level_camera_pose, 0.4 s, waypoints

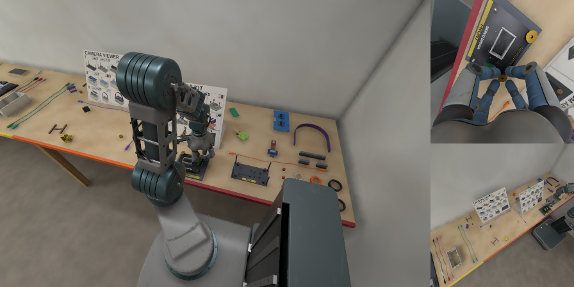R -62 689 498, 0 100 0, 48 0 88, 21, tips 0 -18 155, 21 0 157, 0 22 158, -20 0 157. Base. Head -74 50. Camera 751, 0 77 64, 100 0 0
R484672375500600500548500588021t500500500i500500500m500500500r500500500 B500500500 E500500

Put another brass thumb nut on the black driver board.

R484668374500600500537500593017t500500503i496500501m500496500r504500501
